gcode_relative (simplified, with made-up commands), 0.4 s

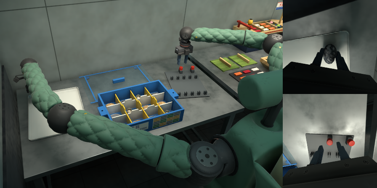R 882 -184 91, 0 0 -100, 0 -100 0, 44. L 912 753 33, 0 0 -100, 89 -45 0, 38. Base. Camera -316 689 929, 71 -34 -61, -41 -91 4

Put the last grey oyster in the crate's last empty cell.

T1 G91 G1 X-0.7 Y-0.3 Z0.7
T2 G91 G1 X-36.0 Y-42.9 Z50.4 A0.0 B-0.3 C-17.4 S34.6
